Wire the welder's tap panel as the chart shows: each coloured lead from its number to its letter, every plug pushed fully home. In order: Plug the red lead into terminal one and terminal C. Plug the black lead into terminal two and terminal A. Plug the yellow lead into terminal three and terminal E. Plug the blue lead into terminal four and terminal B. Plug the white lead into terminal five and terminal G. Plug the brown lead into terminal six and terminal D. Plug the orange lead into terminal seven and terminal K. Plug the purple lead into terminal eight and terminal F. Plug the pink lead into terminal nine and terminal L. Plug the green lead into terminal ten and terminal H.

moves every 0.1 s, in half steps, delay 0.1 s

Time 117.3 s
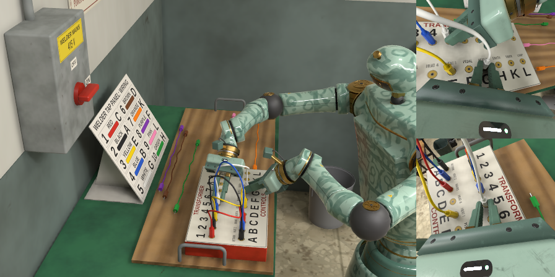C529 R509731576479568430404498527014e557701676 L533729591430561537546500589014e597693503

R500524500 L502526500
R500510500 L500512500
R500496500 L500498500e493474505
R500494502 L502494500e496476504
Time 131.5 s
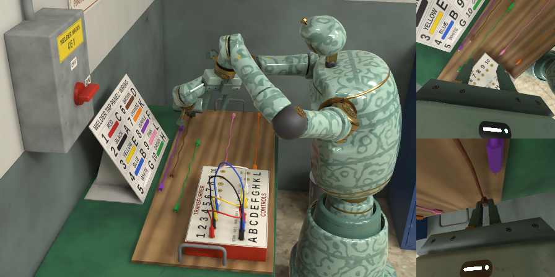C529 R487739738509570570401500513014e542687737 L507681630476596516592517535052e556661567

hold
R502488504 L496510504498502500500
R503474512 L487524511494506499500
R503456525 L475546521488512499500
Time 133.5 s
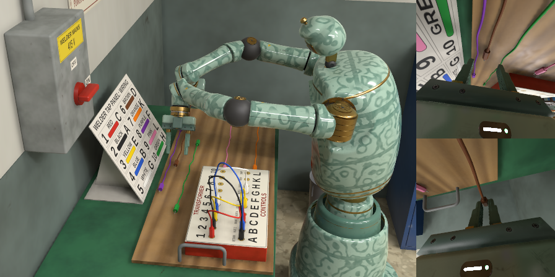C529 R488725753509570570401500513014e544674752 L476736653493586449599500487052e526681624

L498502502
hold
hold
hold
L500506498490500501468
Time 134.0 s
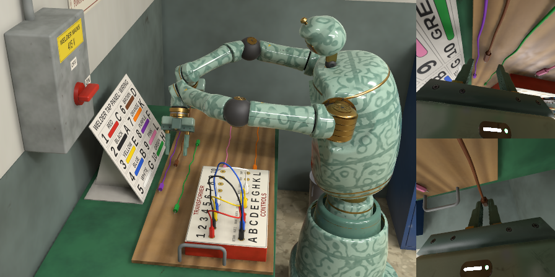C529 R488724753509570570401500513014e544674752 L476736653493585448599500487052e526683627

L500514496482500502500
L503524494481500504500
L503526492485500504500
L503522492490500501500
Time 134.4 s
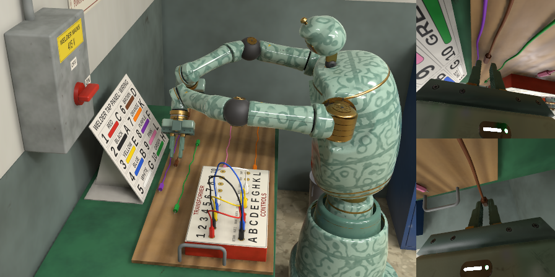C529 R488725753509570570401500513014e544675752 L475740653492579440599500487020e526685631

L500514496
L500506500
hold
hold
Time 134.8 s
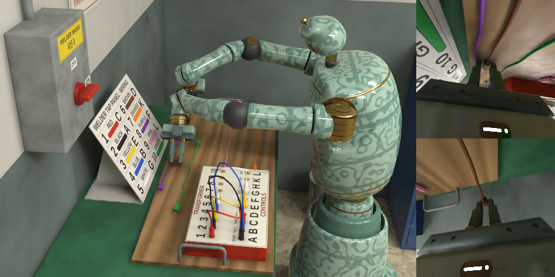C529 R488724753509570570401500513014e544674752 L475743652492577436599500487020e526688632

L502498500500500500480
hold
hold
hold
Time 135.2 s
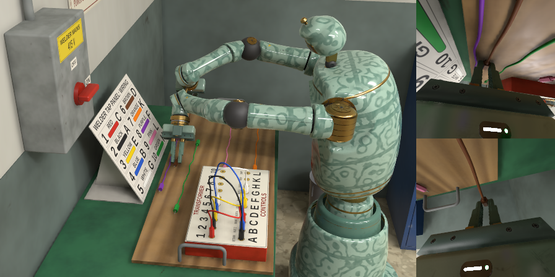C529 R488724753509570570401500513014e544674752 L476743652492577436599500487014e526688633

hold
R502492496496500502500 L502492502506500501500
R501484494488500503500 L502484504512500499500
R499472488479500504500 L505472511520500498500
R500466484471502505500 L506464515528498499500
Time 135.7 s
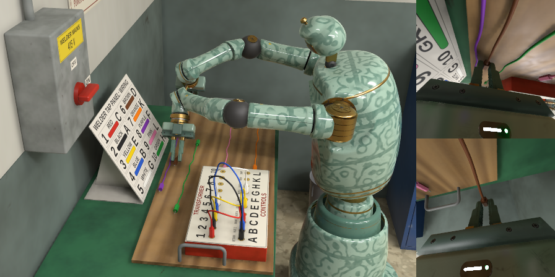C529 R488722752509575566401500513014e544673754 L476741652492580441599500487014e526686631

R500472480467504506500 L512460517534492502500
R499484478467506510500 L518460518536488504500
R497494475466508512500 L522462519535486508500
R499500474468508512500 L524466519533484510500
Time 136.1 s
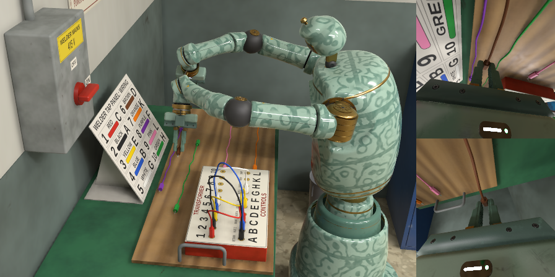C529 R488718747505588546401497517014e546670759 L478733656493592462600505493014e526680621

R499502474468508512500 L526466519533482510500
R497502473468508512500 L526466519535482510500
R497502473468510512500 L526464517535482510500
R499502472468510512500 L526466517533482510500
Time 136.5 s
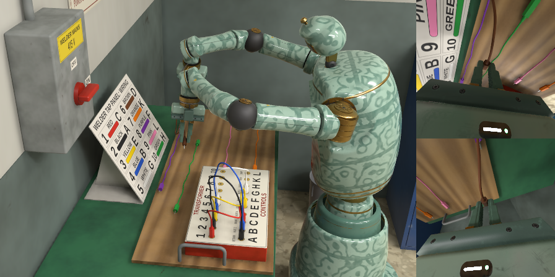C529 R487718741499597524403493524014e548671767 L484726660488598485599513508014e528676609

R499502474468508512500 L526468519533482510500
R497502473468508512500 L526470521535482510500
R497500471468508512500 L528476521535482510500
R497496470468510512500 L528486521533482510500
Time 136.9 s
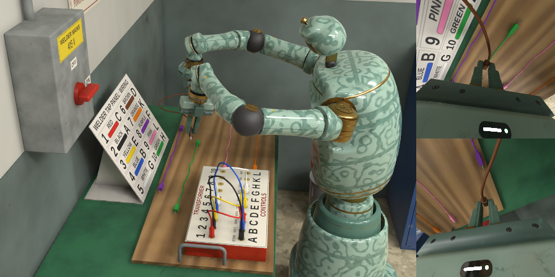C529 R486719736491600502406490532014e550674774 L489719665481598507595517525014e531675597

R498496468468510512500 L530492522533482510500
R496496467468508512500 L532494524533482510500
R496496467468508512500 L532494524533482510500
R496494467468508512500 L532494524535484510500
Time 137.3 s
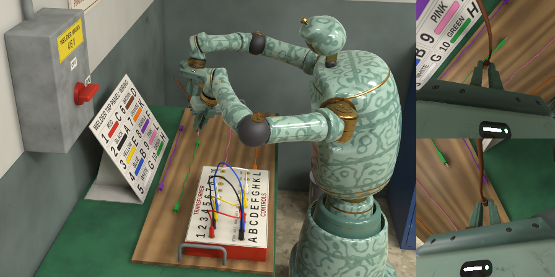C529 R485719728480595478410491542013e553680782 L496718670469591529588515544014e536680586

R498494468468508512500 L532496524535484512500
R498496466468508512500 L532496524533484512500
R496496465468510512500 L532494524533484510500
R496494467468510512500 L530494524533482510500
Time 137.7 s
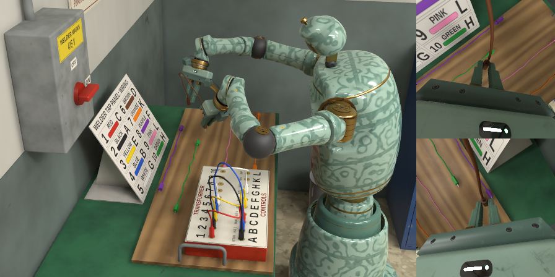C529 R484718721470587461413493549013e555685786 L502717675459580544582510557014e538684580

R497494470468508512500 L528496521531482512500
R497494471473508511500 L526496521529486511500
R499496478479506508500 L520496514521490506500
R500496486487502507500 L515496508514494504500
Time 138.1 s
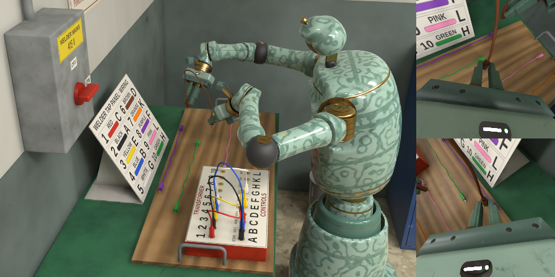C529 R483717715461574446417497555013e558692790 L507716679448565555574502568014e540690577

R501498494494500503500 L507498505508498503500
hold
L502500500500500500500
hold
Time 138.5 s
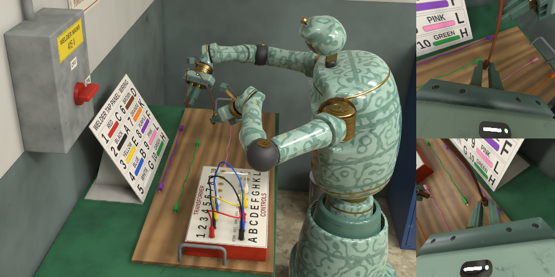C529 R483717714459571443417498556013e559695791 L509716680446562557572500569014e541692576

L502498500
hold
B499501501
B496506505
B491513512
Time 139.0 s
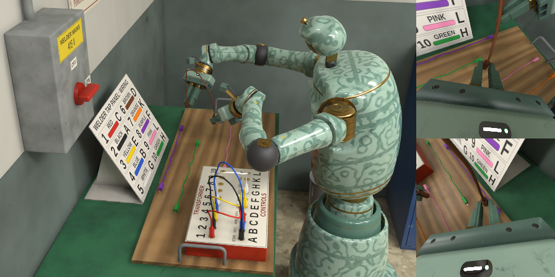C529 R483717712460571442417498555013e558695789 L509716679445562556572500569014e542692575

B486521519
B481529525
B477535530
B474539535
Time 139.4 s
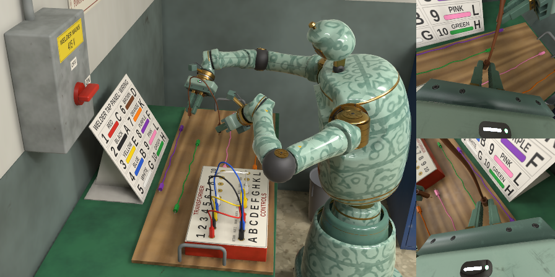C529 R487717692463571440414498550013e557695777 L515716660442562553568500574014e551692562

B471543538
B470545539
B470545540
B470544539
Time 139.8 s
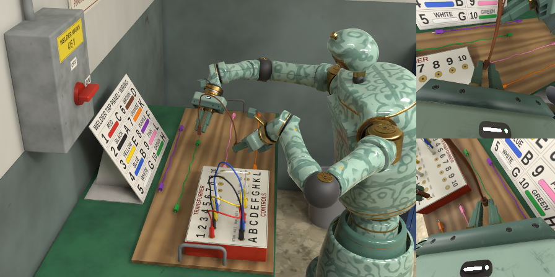C529 R497717654470571437408497540013e557695748 L528716626436562546559500581014e575692534

B472542536
B475538533
B478532528
B483525522
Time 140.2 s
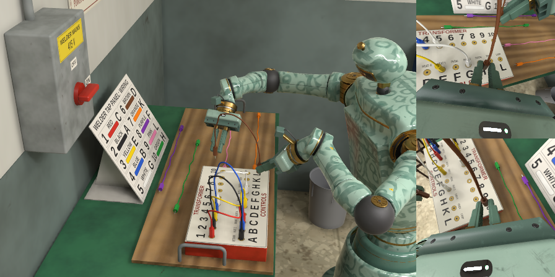C529 R510717621477571434405497530013e560694719 L544716596432562540550500587014e601692508

R500498504 B488518516
B494510509
hold
hold
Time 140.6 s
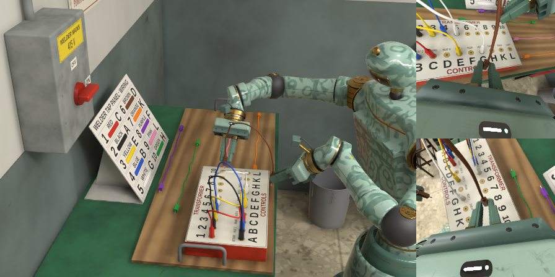C529 R515717608480571433404497527013e562694706 L551716585430562537547500588014e614692498

hold
hold
hold
hold
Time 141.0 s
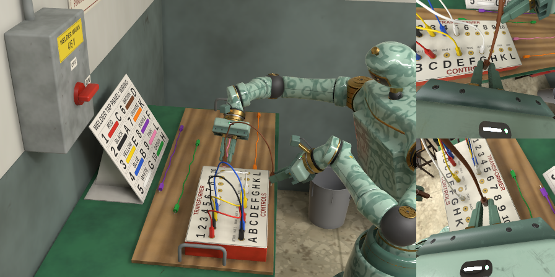C529 R515717609480571433404497527013e562694706 L551716585430562537547500588014e614692497

R499500490 L489500491
R495504473 L477504475
R489508452 L459508457500500498500
R487512438498500500500 L442510443
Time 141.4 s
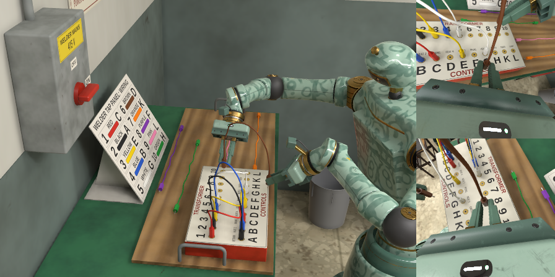C529 R514718605480571433404498526013e561695704 L547717582431562537547500588014e615693497

R486512432 L437510438
R487512434498502500500 L439512439498498500500
R490512445 L450512448498498498500
R491514459 L460512461
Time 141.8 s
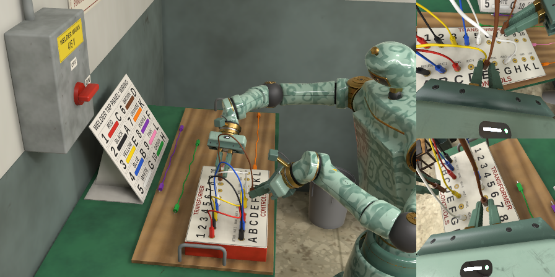C529 R511721591480571432404499527013e559696691 L533719569432563536546500589014e618694495

R493512473 L475510473
R498506484 L486508484
R501506492 L495508493
R500508498 L500508500
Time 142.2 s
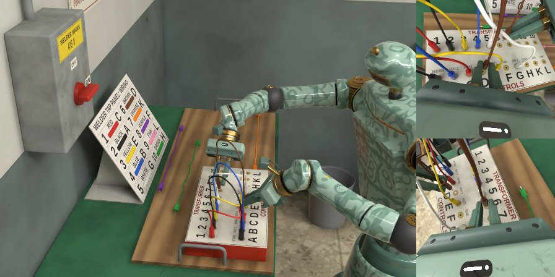C529 R510723586480571432404499527013e558697684 L528722564432564536546499589014e618696495

R500508500 L502508500
L502504500
R502500500
hold
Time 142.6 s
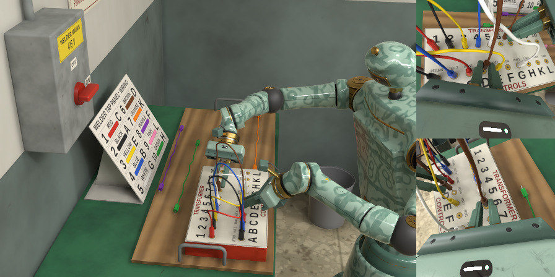C529 R510725585480571432404498527013e558698684 L528723564432564536546499589014e619697495

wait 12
R504506498 L504502498
R504510496 L506508499
R504512496 L506510499
R502510498 L504510500
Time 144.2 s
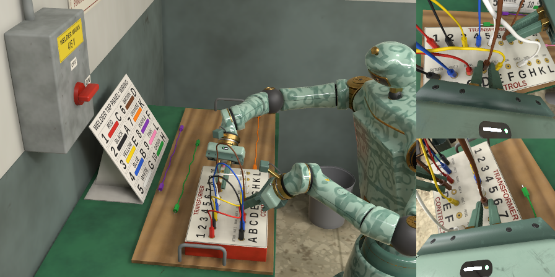C529 R510726585480571432404499527013e558699683 L529724564432564536546499589014e619697494

R502514500 L502514500
R500516500 L502518500
R502514500 L502512500
R502508500
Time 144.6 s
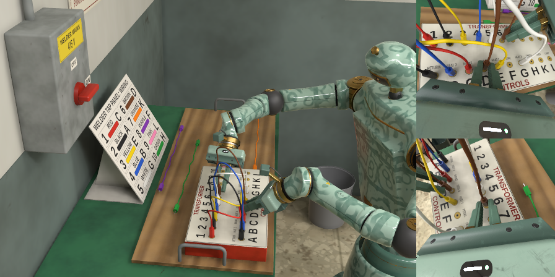C529 R510728585479570432404498527013e558700683 L529727564431563536546499589014e620699494

hold
hold
hold
R502512500 L502512500
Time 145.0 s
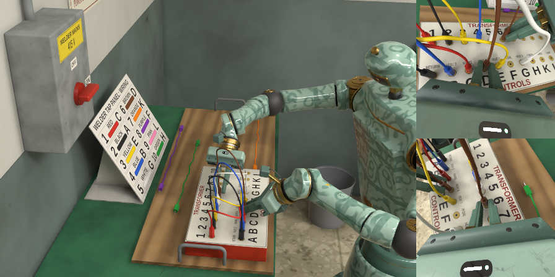C529 R510729585480570432404498527013e558701684 L529727564431563536546499589014e620699494

R502520500 L502522500
R502530500 L502530500
R500536500 L502536500
R500532498
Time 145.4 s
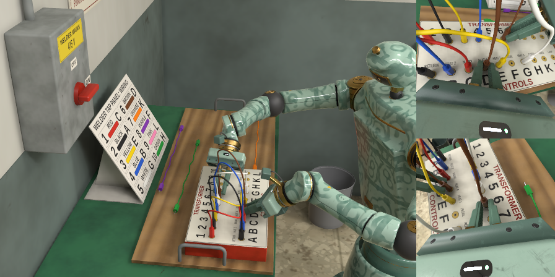C529 R510731585478569431404498528014e559702684 L529729564430561536546500589014e620700494

R500524500 L502526498
R500510500 L500512498
R500496500 L500498500
R500494500 L500494500
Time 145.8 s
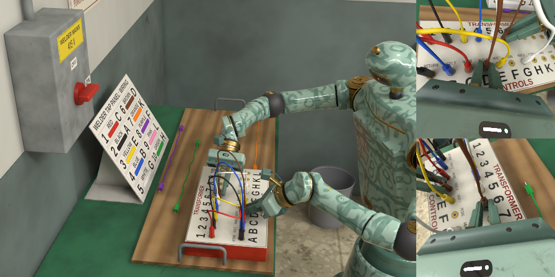C529 R510731585480570431404499527013e559702684 L529729564431563536546499589014e620700494

hold
R502494500
hold
R502498500500500500500 L502498500500500500500
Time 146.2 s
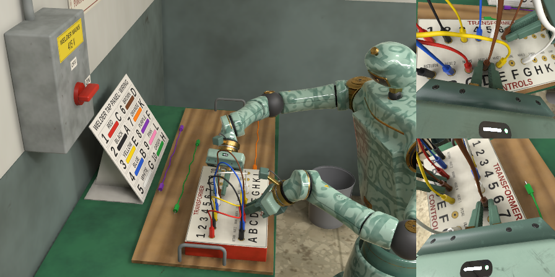C529 R510731585480571432404499527013e559702683 L529729564432564536546499589014e619700495

hold
hold
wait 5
R502498500500500500510 L502498500500500500510
R502498500500500500508 L502498500500500500508
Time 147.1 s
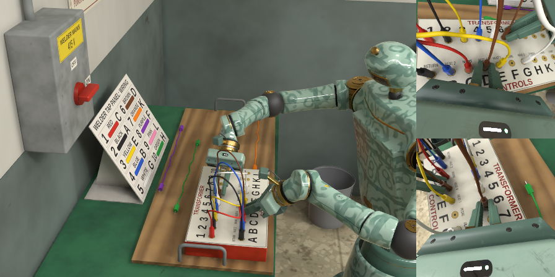C529 R510731585480571433404499527013e559702683 L529729564432564536546499589014e619700495

hold
hold
hold
R503496510 L511496495
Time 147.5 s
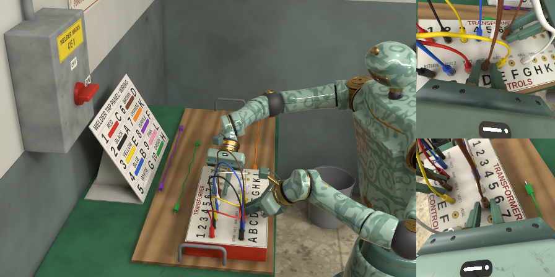C529 R510731585480571433404499527021e559702683 L529729564432564536546499589022e619699495

R509490523498500502500 L523490489500500502500
R513476544 L538476488
R517462564 L549462494
R516446574 L547450507
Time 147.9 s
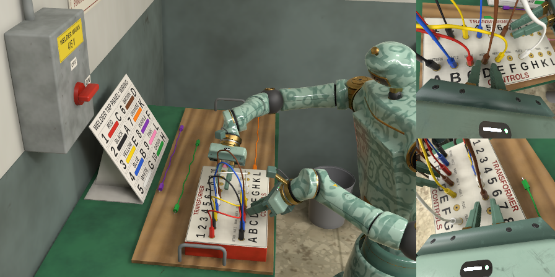C529 R512726594479570432404498527021e559700693 L536724562432563536546499589022e625697491

R514436572 L540440523
R510442557 L529446525
R507458541 L520460520500500498500
R505476523 L511476511
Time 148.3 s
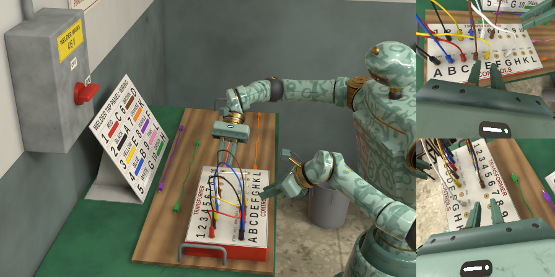C529 R514716605479570432404498527021e561696702 L542715566432564536546500589022e626693490

R503490508
hold
R500498500
hold
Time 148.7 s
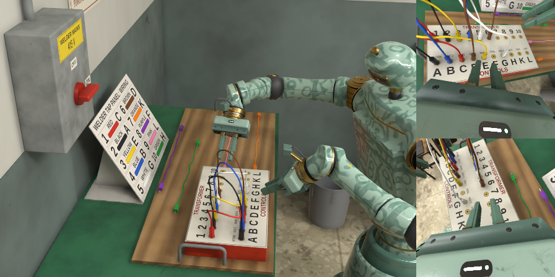C529 R515714607480570432404498527021e562695705 L543713566432564536546499589022e625692491

L502498502
B500499499
B499493493
B497481483
B494469472
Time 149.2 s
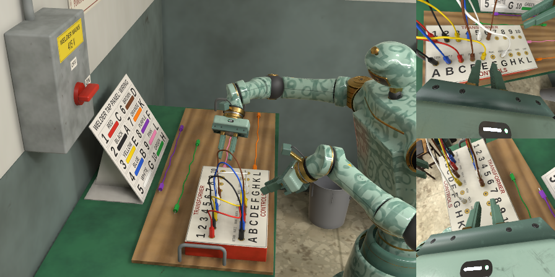C529 R515714609479570432404498528021e562695707 L543713568432564537547499588022e624692492

B492460462
B491452454
B490447450
B489445448
